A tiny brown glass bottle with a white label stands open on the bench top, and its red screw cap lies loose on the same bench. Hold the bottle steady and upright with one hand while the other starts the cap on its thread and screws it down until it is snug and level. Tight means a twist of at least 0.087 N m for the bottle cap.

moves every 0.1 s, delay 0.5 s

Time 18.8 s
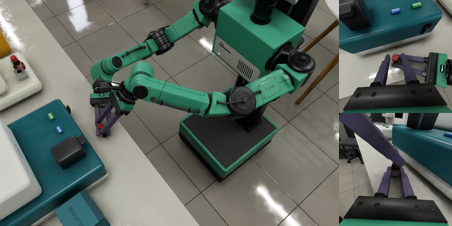C558 R443708356508529405400500492023e491704465 L442697358438572470457500590031e549668363

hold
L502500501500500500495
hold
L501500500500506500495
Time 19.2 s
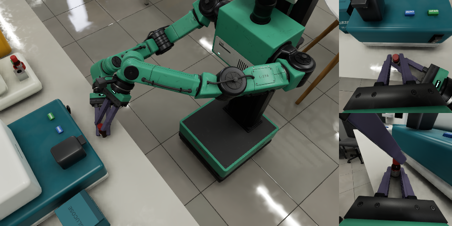C558 R443708356508529405400500492023e491704465 L442696358450572451430500571022e543662376

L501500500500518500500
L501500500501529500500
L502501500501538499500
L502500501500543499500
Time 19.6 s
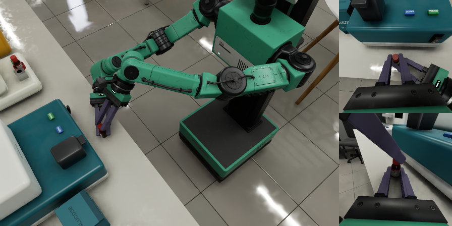C558 R443708357508529405400500492023e491704465 L442696358450572451430500571019e543662376

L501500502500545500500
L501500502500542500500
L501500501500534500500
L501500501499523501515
